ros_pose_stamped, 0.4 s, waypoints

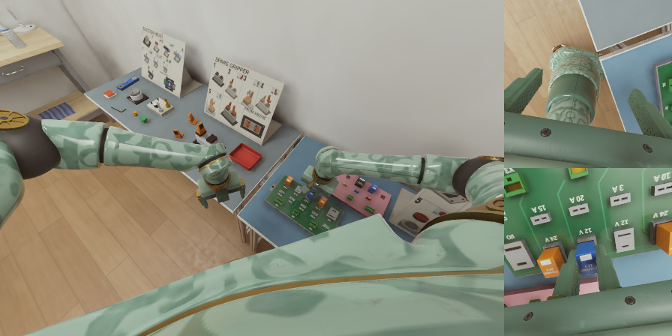R 317 -337 63, 0 0 -100, 82 57 0, 20. L 348 -8 157, 0 0 -100, 0 -100 0, 110. Base. Camera 86 -21 701, 54 -17 -83, -30 -96 0
right_pose: {position: {x: 0.3167, y: -0.3368, z: 0.0633}, orientation: {x: -0.465, y: -0.885, z: 0.000, w: 0.002}}
right_gripper: {position: 0.0198}
left_pose: {position: {x: 0.3477, y: -0.0080, z: 0.1566}, orientation: {x: -1.000, y: -0.001, z: 0.001, w: 0.000}}
left_gripper: {position: 0.1100}
base: {forward: 0.0000, left: 0.0000, turn_left: 0.000}

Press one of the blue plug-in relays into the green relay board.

right_pose: {position: {x: 0.3179, y: -0.3375, z: 0.0591}, orientation: {x: -0.467, y: -0.884, z: 0.000, w: 0.002}}
right_gripper: {position: 0.0000}
left_pose: {position: {x: 0.3476, y: -0.0080, z: 0.1566}, orientation: {x: -1.000, y: -0.001, z: 0.000, w: 0.000}}
